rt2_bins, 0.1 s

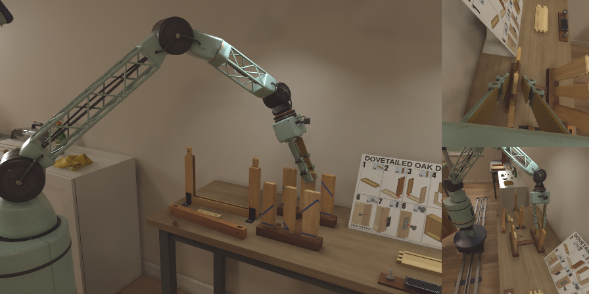R 777 -684 192, -1 -45 -89, -100 1 0, 36. Base. Camera -594 -1089 673, 83 49 -26, 51 -86 0

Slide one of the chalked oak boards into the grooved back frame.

0 128 128 128 128 128 128 255 128 128 128
